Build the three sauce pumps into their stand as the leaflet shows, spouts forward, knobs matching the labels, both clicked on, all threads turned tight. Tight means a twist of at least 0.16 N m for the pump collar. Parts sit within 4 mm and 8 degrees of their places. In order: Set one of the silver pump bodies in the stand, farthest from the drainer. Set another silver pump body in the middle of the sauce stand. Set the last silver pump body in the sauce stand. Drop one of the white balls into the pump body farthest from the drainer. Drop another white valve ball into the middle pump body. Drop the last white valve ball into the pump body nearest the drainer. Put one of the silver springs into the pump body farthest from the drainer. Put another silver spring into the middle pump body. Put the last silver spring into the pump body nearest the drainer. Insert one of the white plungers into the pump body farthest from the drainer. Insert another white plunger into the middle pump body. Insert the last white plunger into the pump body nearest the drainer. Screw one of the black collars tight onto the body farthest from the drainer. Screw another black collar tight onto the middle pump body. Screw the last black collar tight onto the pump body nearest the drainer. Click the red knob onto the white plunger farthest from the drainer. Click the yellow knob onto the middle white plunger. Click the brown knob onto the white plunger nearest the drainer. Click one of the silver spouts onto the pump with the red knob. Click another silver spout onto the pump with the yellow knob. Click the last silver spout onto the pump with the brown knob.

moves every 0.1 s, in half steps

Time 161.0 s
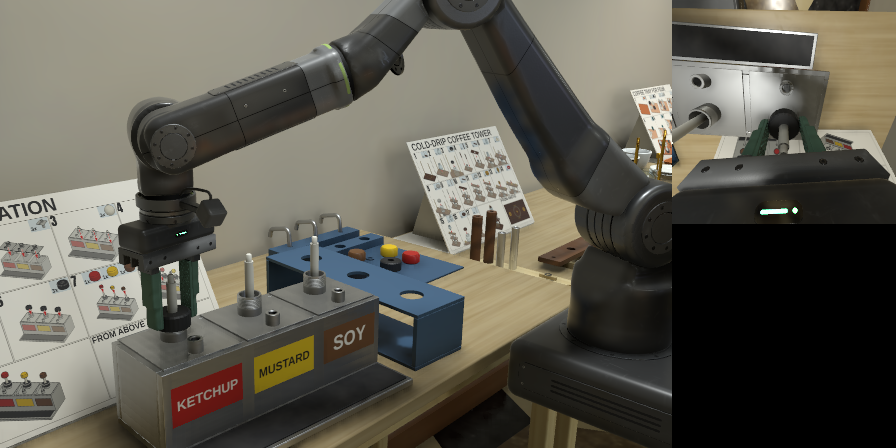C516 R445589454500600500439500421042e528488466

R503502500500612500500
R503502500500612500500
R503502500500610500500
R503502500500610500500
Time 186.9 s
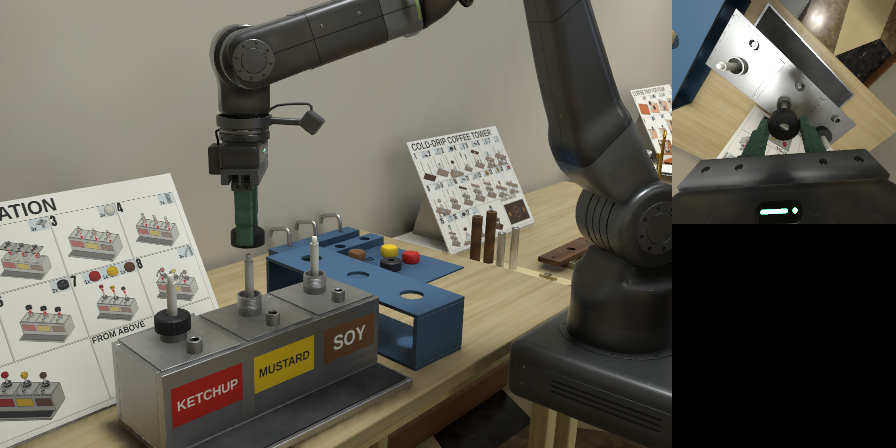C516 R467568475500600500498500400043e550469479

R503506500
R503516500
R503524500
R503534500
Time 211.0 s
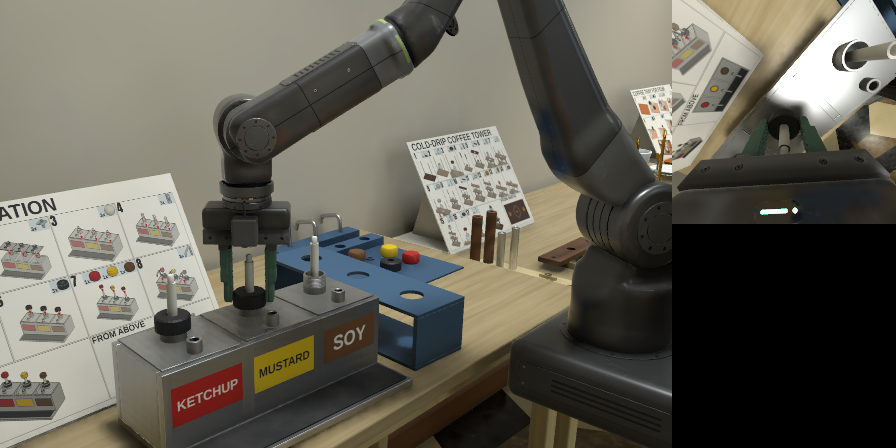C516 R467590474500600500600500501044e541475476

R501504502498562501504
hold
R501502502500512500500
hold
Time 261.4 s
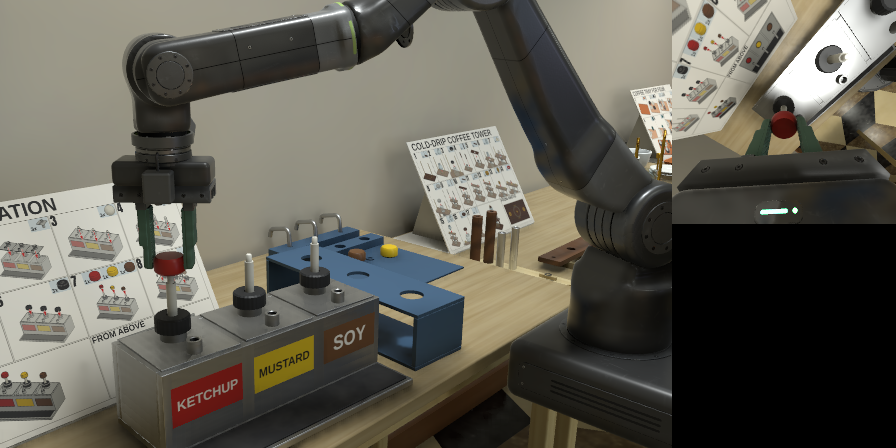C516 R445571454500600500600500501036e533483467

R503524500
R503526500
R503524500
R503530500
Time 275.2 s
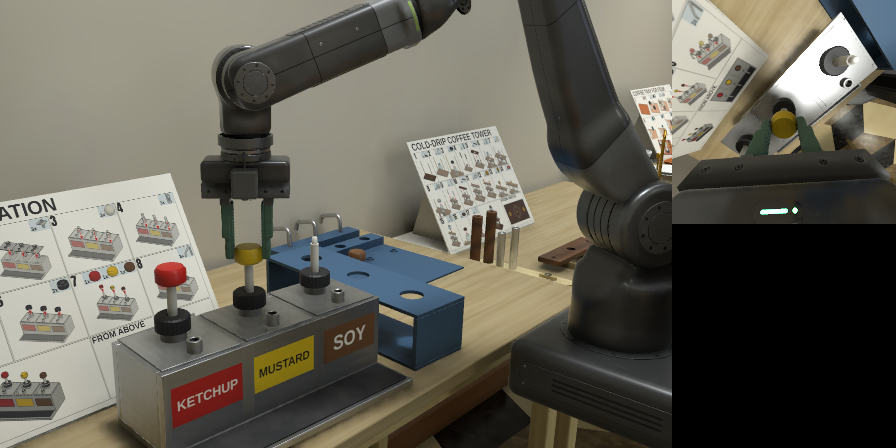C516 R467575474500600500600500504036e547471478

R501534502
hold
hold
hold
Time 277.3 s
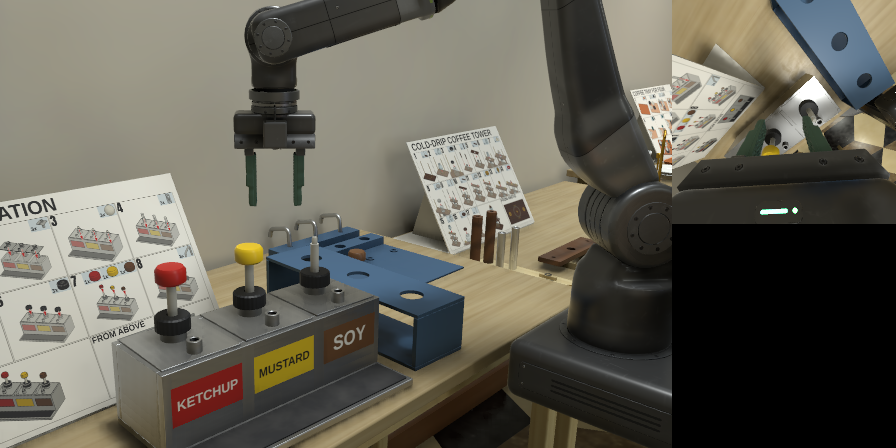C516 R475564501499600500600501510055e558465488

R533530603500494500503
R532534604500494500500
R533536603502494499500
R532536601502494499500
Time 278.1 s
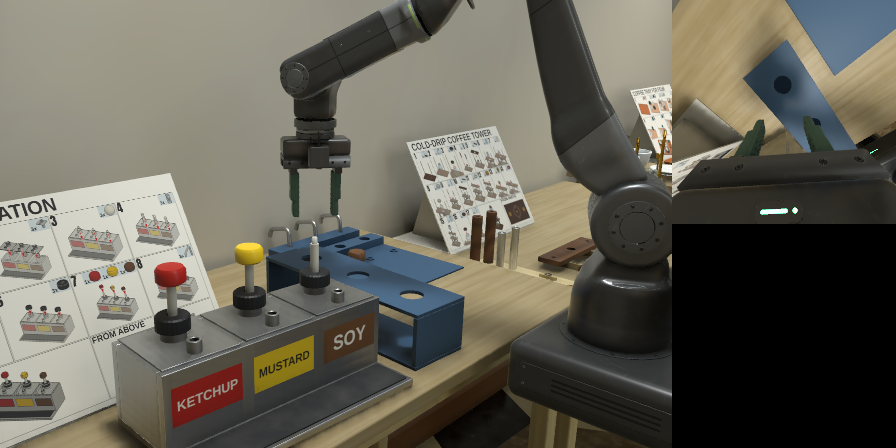C516 R488580545500600500598500519055e554468505

R531542600500494500500
R531540600501494502500
R532542599503494500500
R531542597502494499500
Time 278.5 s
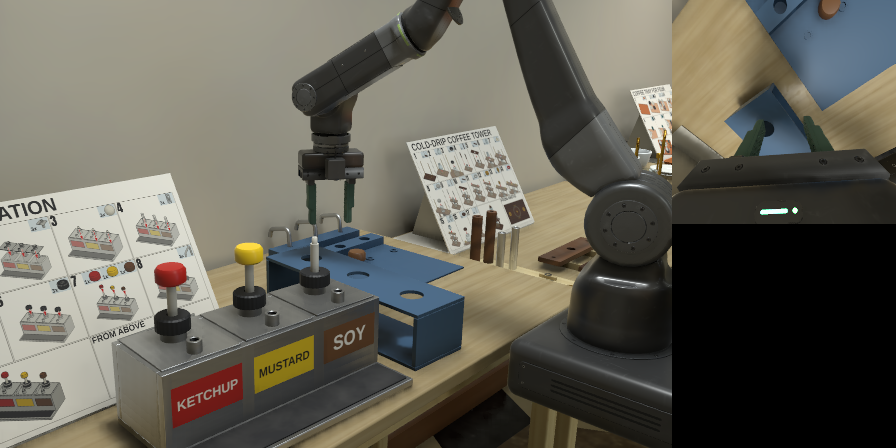C516 R495589567500600500597500523055e550472517

R531542597500494500500
R532544599501494502500
R531544597501494502500
R531544597502494499500
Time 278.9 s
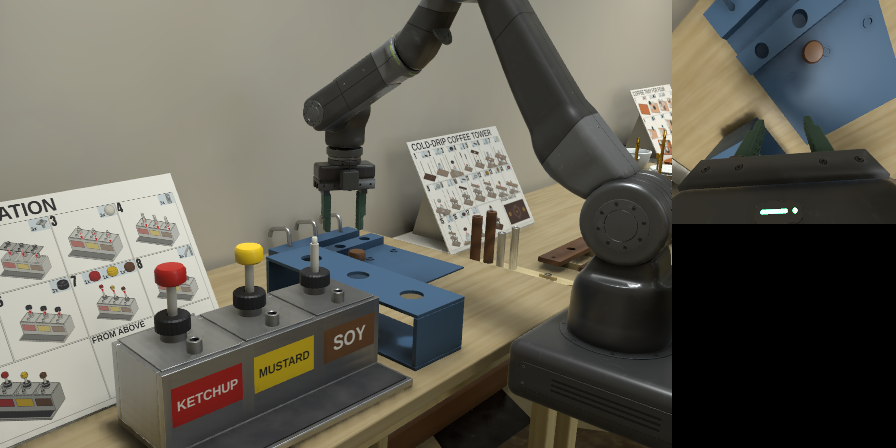C516 R500598586499600499596501527055e546480531

R531544597502496499500
R530544595500496500500
R529542591
R523534570
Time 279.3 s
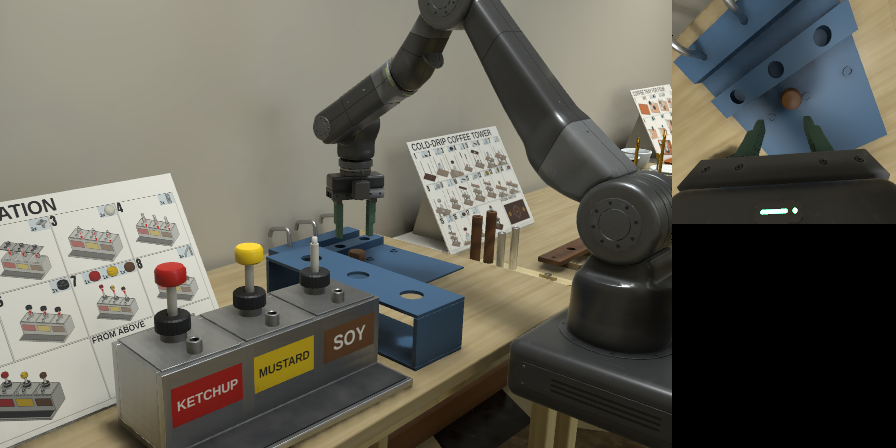C516 R506608606500600499595500530055e545490546

R515522546503500500500
R507508522
R504502505
hold
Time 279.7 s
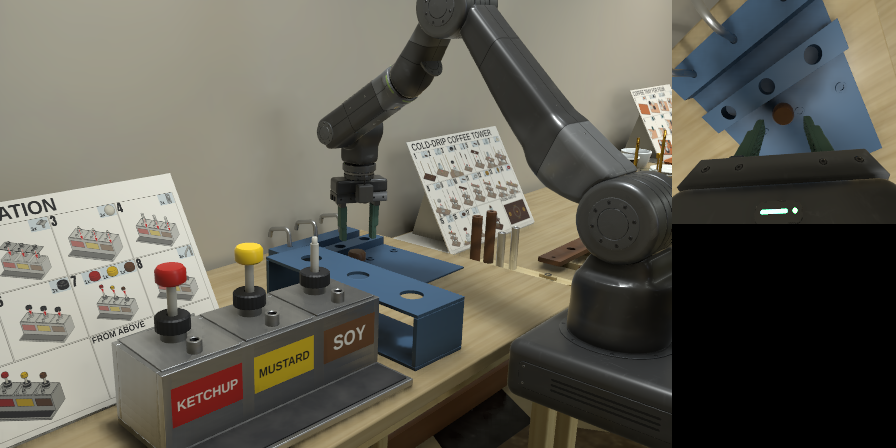C516 R509611613500600500595500530055e545493551

hold
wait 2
R500498497
R499498496
hold
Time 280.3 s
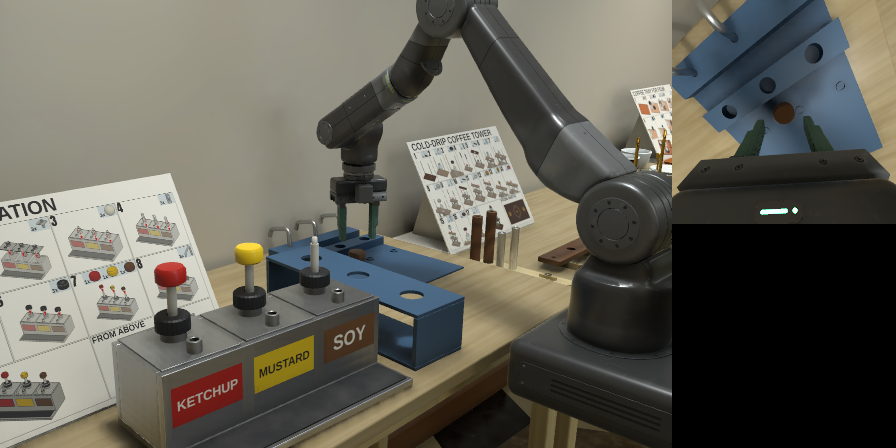C516 R508611612500600500595500530055e544493550

hold
hold
R502512499
R500526500
R500536500
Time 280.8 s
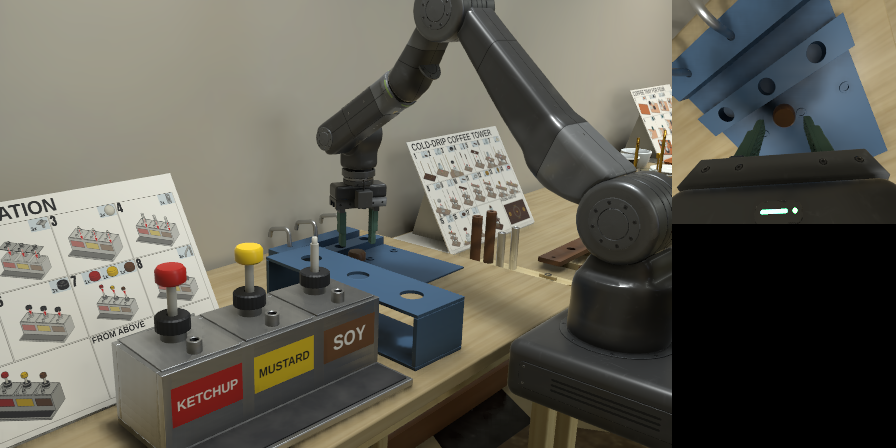C516 R508614612500600500595500530055e544495551

R500540500
R502534499
R502522499
R502510499
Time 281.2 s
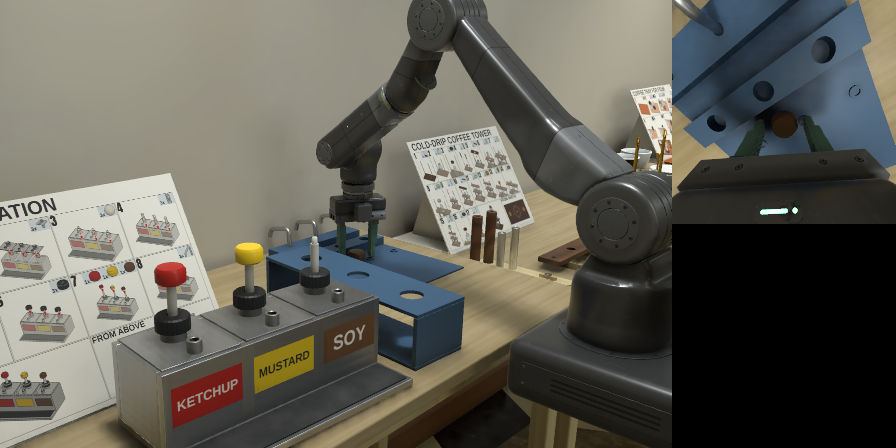C516 R508621613500600500595500530055e541498554

hold
hold
R502498499500500500460
R500498497500500500460
R500498497500500500460
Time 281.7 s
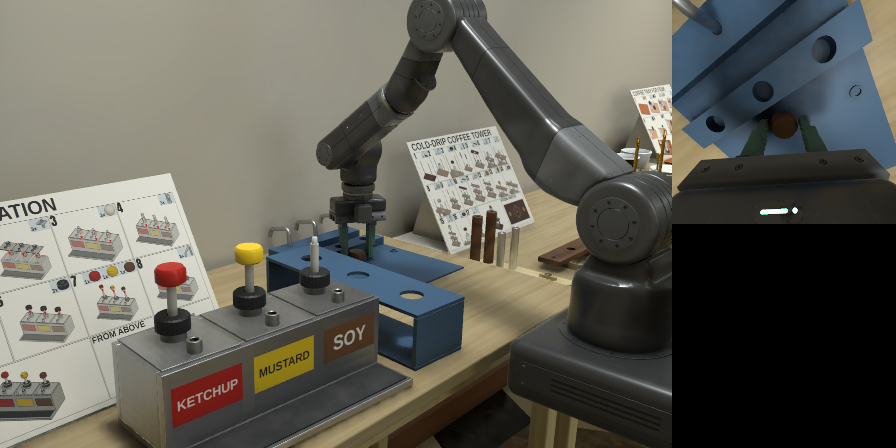C516 R508621612500600500595500530037e541499554

R502498499500500500460
R502498499500500500490
R502500499500500500490
R500500500500500500490
R500498500
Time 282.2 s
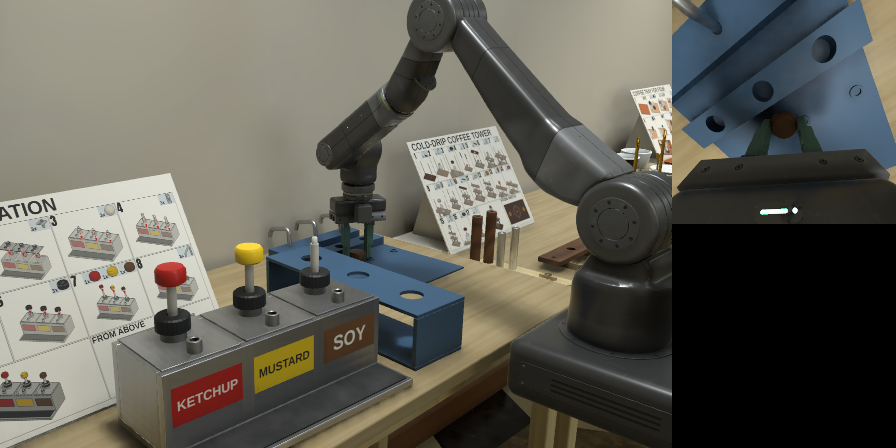C516 R508621613500600500595500530036e541499554

hold
hold
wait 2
R501482494
R500460487
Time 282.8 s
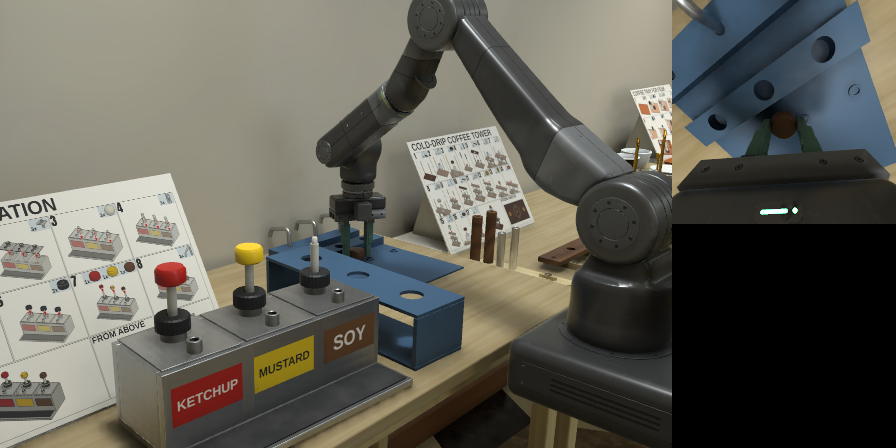C516 R508619612500600500595500530036e542498553

R496438465
R491426442
R487424424
R487430414
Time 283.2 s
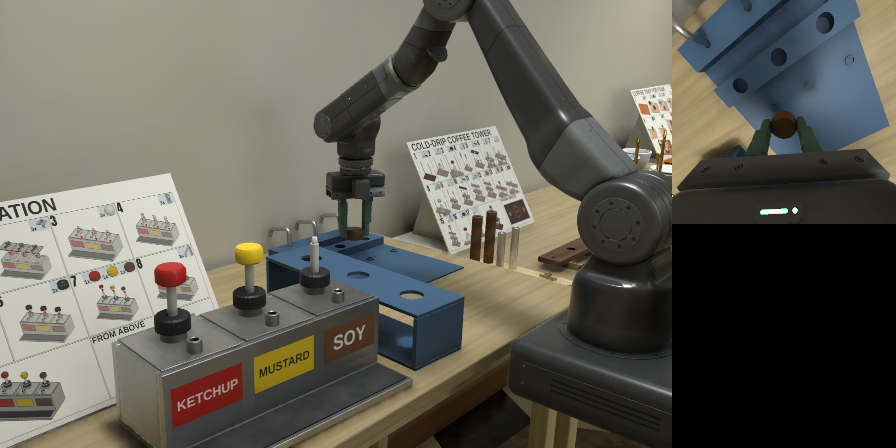C516 R506604599500600500595500530036e545487543

R486436410
R484440407
R486444405
R486448403
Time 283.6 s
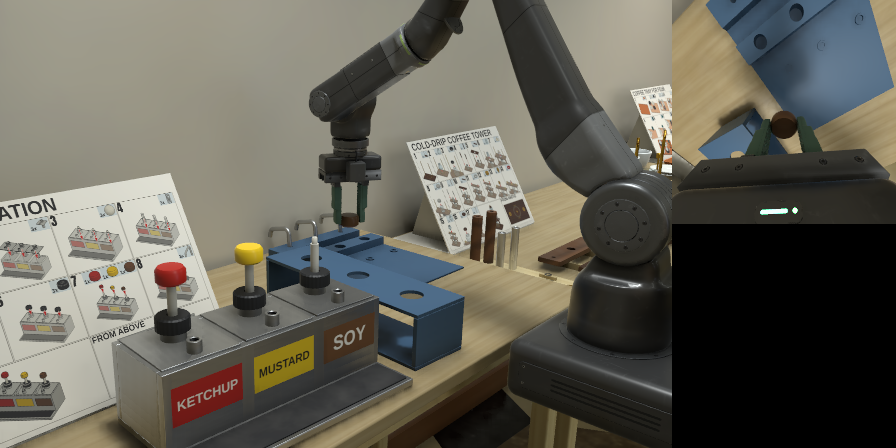C516 R503592579500600500595500530036e550476527

R486450403
R483450402
R485452401
R485454401
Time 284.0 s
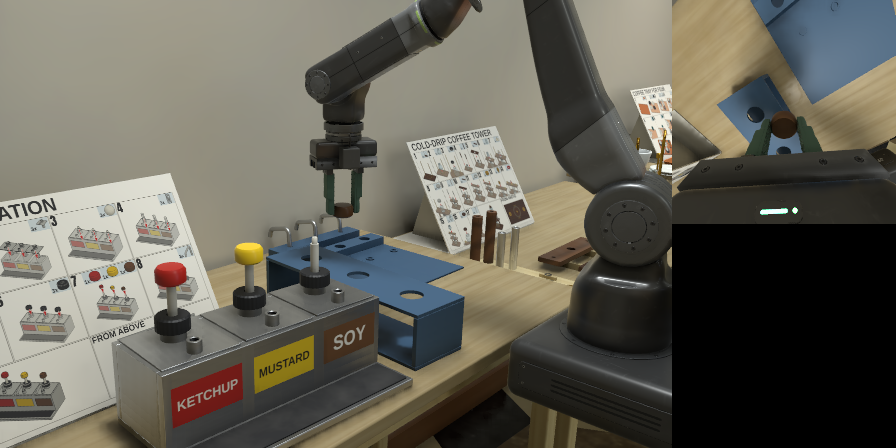C516 R499582561500600500595500530036e556468513

R485456401
R485460398
R485460398
R485462398
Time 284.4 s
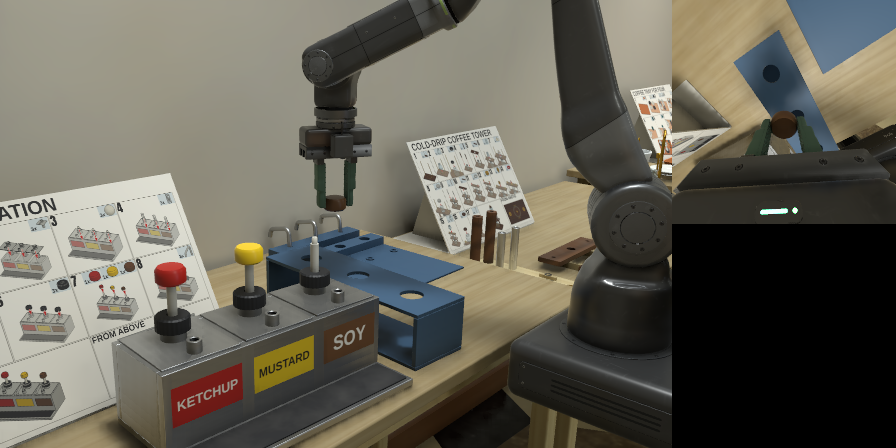C516 R495573536500600500595500530036e563463502

R484464397
R484468397
R484472397
R483476395
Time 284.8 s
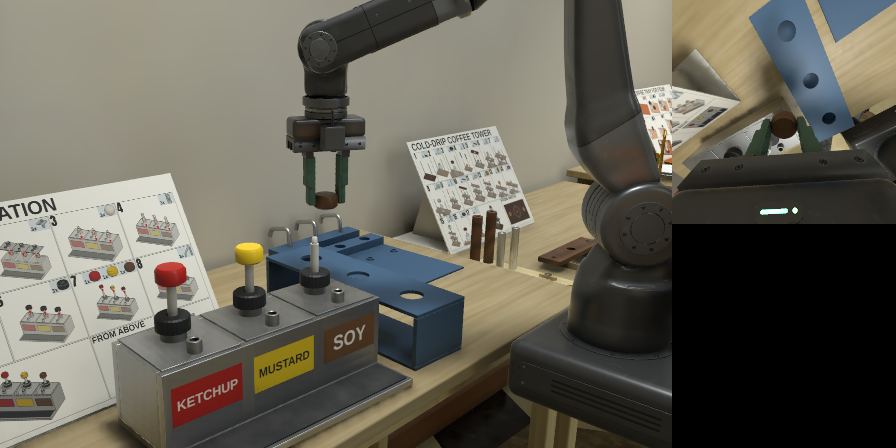C516 R491566514500600500595500530036e568461494

R483486395
R485496401
R491510429
R495522461
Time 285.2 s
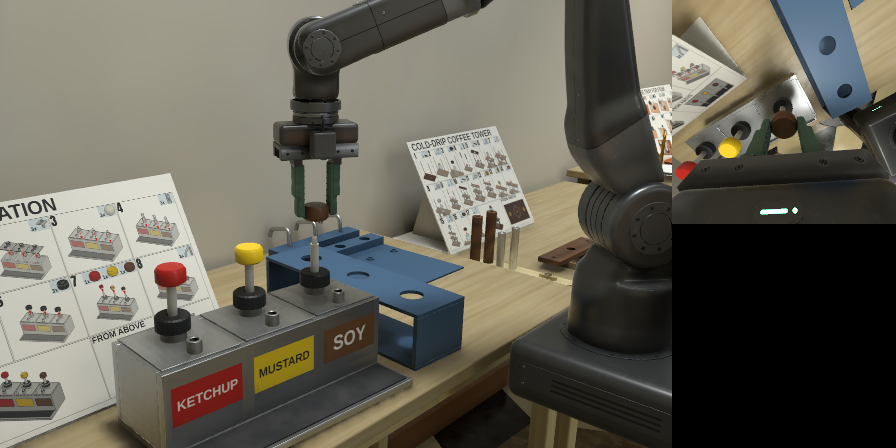C516 R488567496500600500595500530036e568461488

R499518486
hold
hold
hold
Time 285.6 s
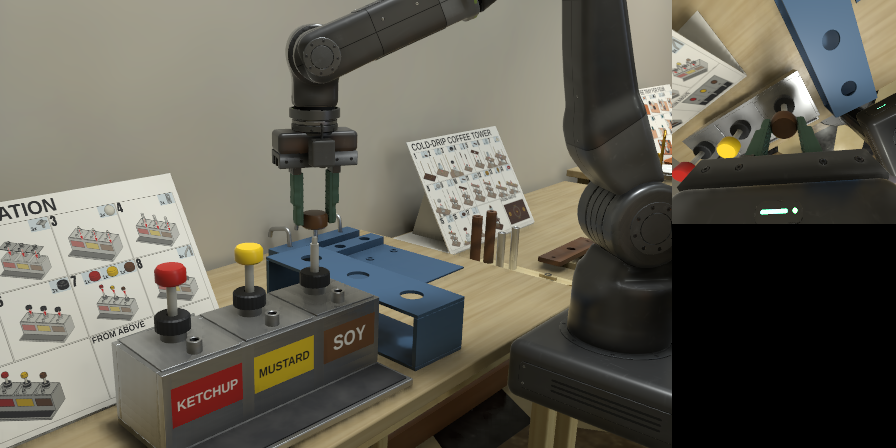C516 R488568494500600500595500530036e567461487

hold
hold
R502498503
hold
hold
R501500502
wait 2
R503502500
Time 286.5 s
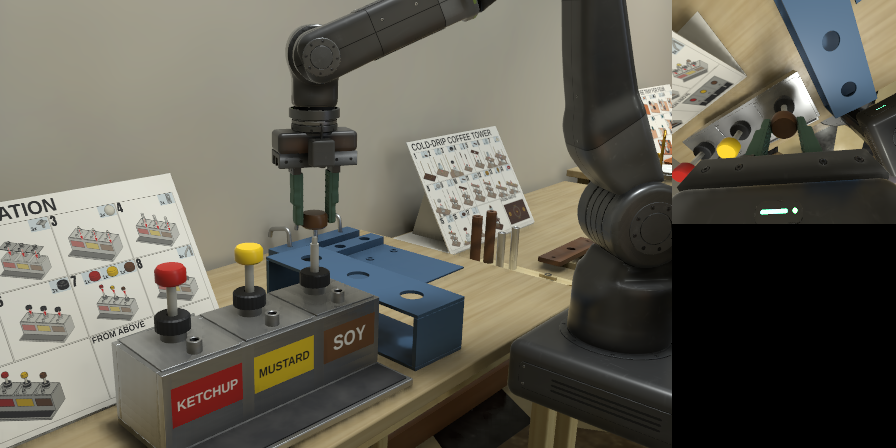C516 R488568495500600500595500530036e567461487

R504506499
R503512498
R502516499
R501520502
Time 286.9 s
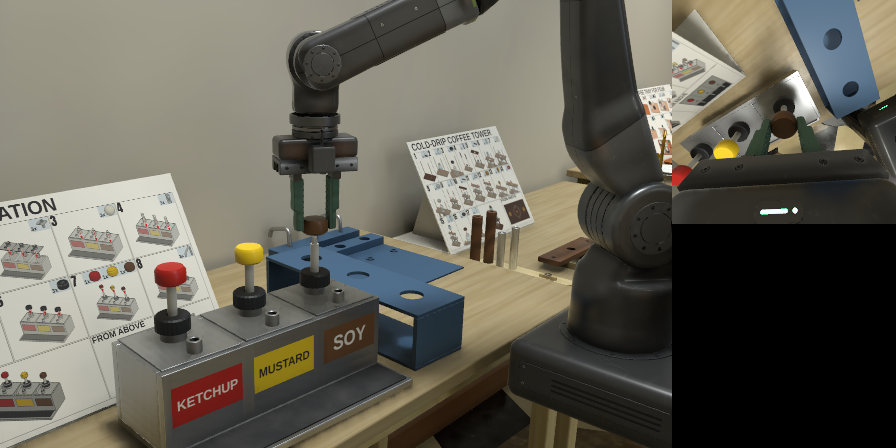C516 R488570494500600500595500530036e566462487

R502522503
R503522500
R503520500
R503522500
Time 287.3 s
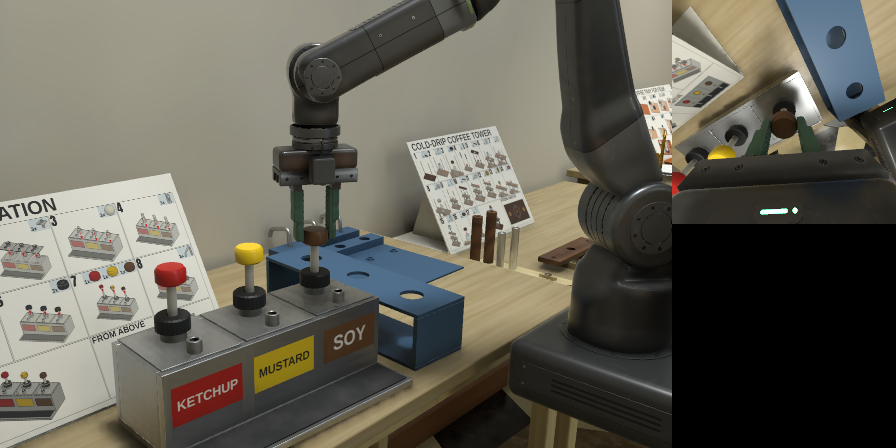C516 R488574495500600500595500530036e564462487

R501530502
hold
R503528500
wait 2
R503514500
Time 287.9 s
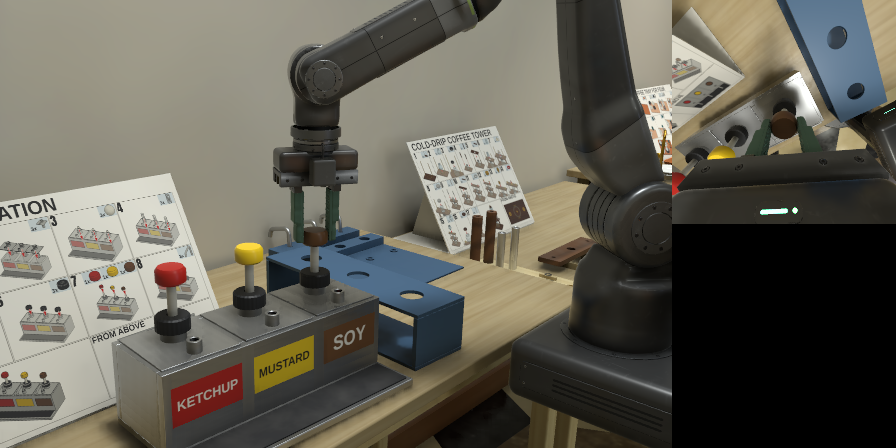C516 R488575495499600500595501530036e563463487

R503502500500500497516
R503500500
hold
hold
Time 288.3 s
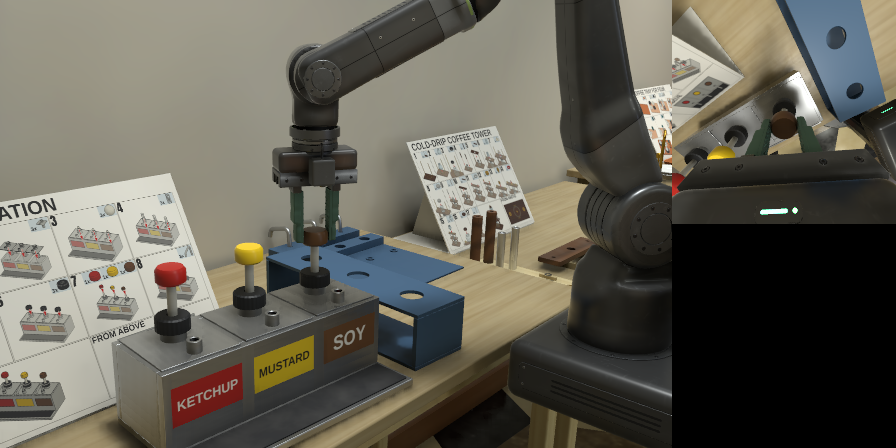C516 R488575495500600500595500530045e564463487

R501498502
hold
R501496502
R503482500
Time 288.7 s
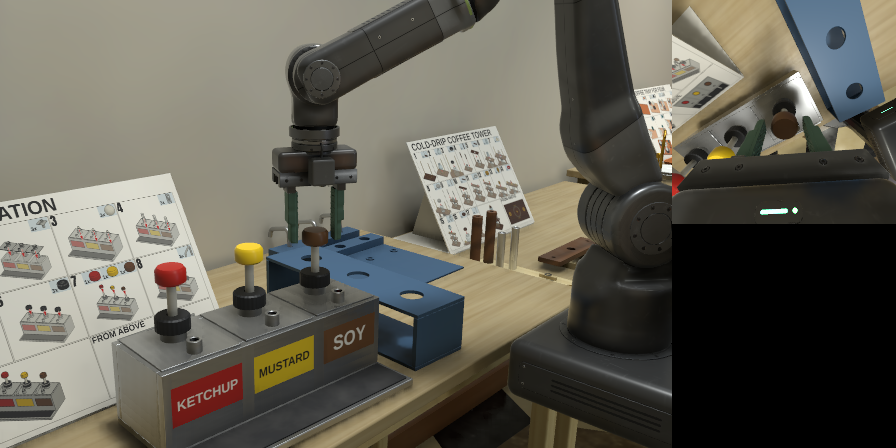C516 R488575495500600500595500530052e563463487

R502464503
R501444517500498500500
R498438537500496500500
R493462566500492500500
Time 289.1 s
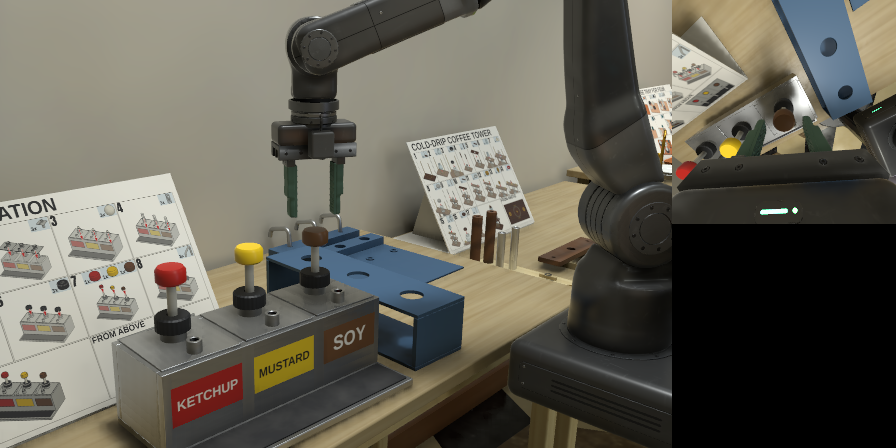C516 R488564498500600500595500532052e568461489

R490498593500490500476
R489520604500488500500
R487526605500488500500
R488528603500488500500
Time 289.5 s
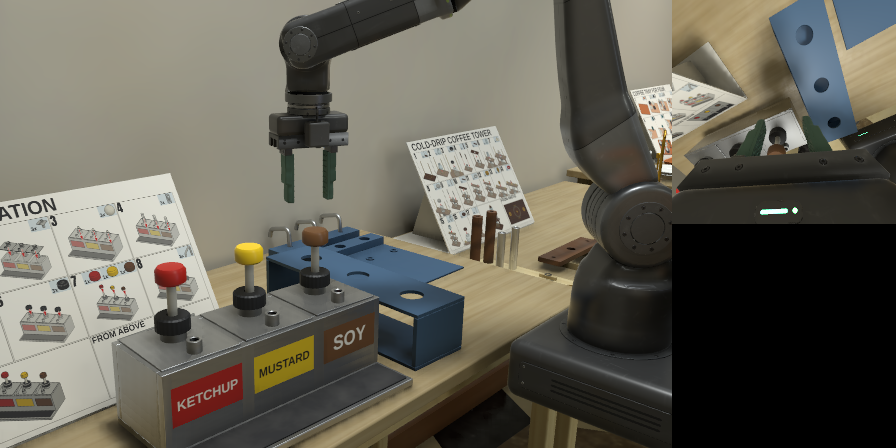C516 R485566516500600500592500538052e562463495

R488530603501488502500
R489530601501486502500
R489530601501486502500
R489532601502488499500
